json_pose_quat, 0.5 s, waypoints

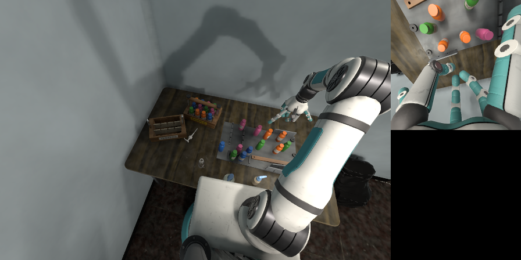R 624 -196 200, 0 0 -100, 96 27 0, 15, tips 0 -15 147, 113 -37 129, 9 13 147, -9 13 147, -113 -36 129. Base. Camera 10 199 923, 51 10 -86, 20 -98 0
{"arm": {"position": [0.624, -0.196, 0.200], "rotation": [0.002, -0.605, -0.796, 0.000], "gripper": 0.015, "thumb": [0.000, -0.015, 0.147], "index": [0.113, -0.037, 0.129], "middle": [0.009, 0.013, 0.147], "ring": [-0.009, 0.013, 0.147], "little": [-0.113, -0.036, 0.129]}, "base": [0.000, 0.000, 0.000]}

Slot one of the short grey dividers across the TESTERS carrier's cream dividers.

{"arm": {"position": [0.631, -0.258, 0.131], "rotation": [-0.002, -0.711, -0.703, 0.000], "middle": [0.010, 0.013, 0.147], "little": [-0.114, -0.037, 0.128]}}
